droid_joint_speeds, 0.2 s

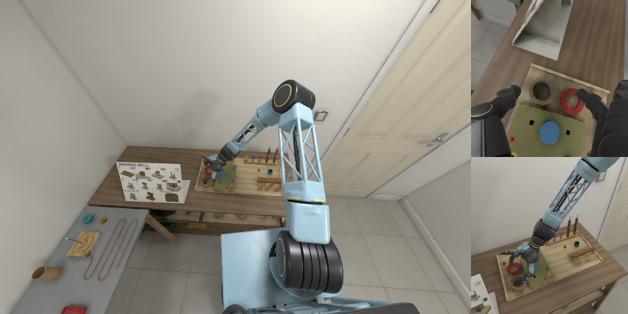R joints 11 62 34 109 41 7 -44, 663 325 154, 9 57 -82, 98 8 16, 109, tips 0 -68 176, 30 123 158, 0 64 178, -30 123 158. Torso joints 717. Camera 17 195 1065, 64 -7 -76, -10 -99 0

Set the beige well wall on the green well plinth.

[0.00, 0.00, 0.00, 0.00, -0.01, 0.00, 0.01, 0.29, 0.000, 0.000, 0.000, 0.000, 0.000, 0.000, 0.000, 0.000, 0.000, 0.000, 0.000, 0.000, -0.086]
